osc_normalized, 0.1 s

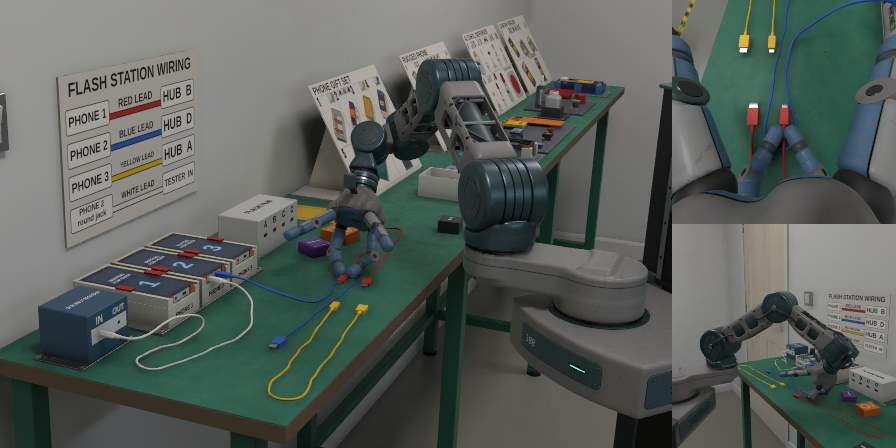R 274 -437 20, 43 48 -77, 15 -88 -46, 121, tips 0 -126 136, 128 0 134, 0 14 155, -14 0 155. Base. Camera 1118 1113 645, -45 -84 -29, -89 46 3

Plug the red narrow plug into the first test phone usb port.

[0.000, 0.000, 0.000, -0.003, -0.006, 0.004, -0.63, 0.000, 0.000, 0.000, 0.000, 0.000, 0.000, 0.000, 0.015, 0.006, -0.020, 0.000, 0.008, 0.000, 0.000, 0.000]
